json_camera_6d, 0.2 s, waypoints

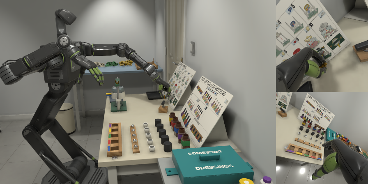R -234 -48 1226, 3 96 28, 98 3 -19, 96, tips 15 -12 123, 21 106 124, 4 106 125, -13 107 122, -28 104 102. L 193 32 1805, 4 96 28, -100 3 4, 9, tips 16 -34 124, 24 -56 125, 6 -59 125, -9 -40 60, -21 -39 54. Base. Camera 597, -3 -96 -28
{"right": {"position": [-0.234, -0.048, 1.226], "rotation": [0.186, -0.282, 0.941, 0.982, 0.028, -0.185], "gripper": 0.096, "thumb": [0.015, -0.012, 0.123], "index": [0.021, 0.106, 0.124], "middle": [0.004, 0.106, 0.125], "ring": [-0.013, 0.107, 0.122], "little": [-0.028, 0.104, 0.102]}, "left": {"position": [0.193, 0.032, 1.805], "rotation": [-0.029, 0.277, -0.960, -0.999, 0.026, 0.038], "gripper": 0.009, "thumb": [0.016, -0.034, 0.124], "index": [0.024, -0.056, 0.125], "middle": [0.006, -0.059, 0.125], "ring": [-0.009, -0.040, 0.060], "little": [-0.021, -0.039, 0.054]}, "base": [0.000, 0.000, 0.000]}

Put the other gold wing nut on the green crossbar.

{"right": {"position": [-0.235, -0.048, 1.226], "rotation": [0.186, -0.282, 0.941, 0.982, 0.027, -0.186], "gripper": 0.096, "thumb": [0.015, -0.012, 0.123], "index": [0.021, 0.106, 0.124], "middle": [0.004, 0.106, 0.125], "ring": [-0.013, 0.107, 0.122], "little": [-0.028, 0.104, 0.102]}, "left": {"position": [0.191, -0.010, 1.792], "rotation": [-0.030, 0.277, -0.960, -0.999, 0.024, 0.039], "gripper": 0.000, "thumb": [0.016, -0.043, 0.121], "index": [0.023, -0.052, 0.123], "middle": [0.006, -0.053, 0.122], "ring": [-0.009, -0.041, 0.058], "little": [-0.021, -0.040, 0.052]}, "base": [0.000, 0.000, 0.000]}
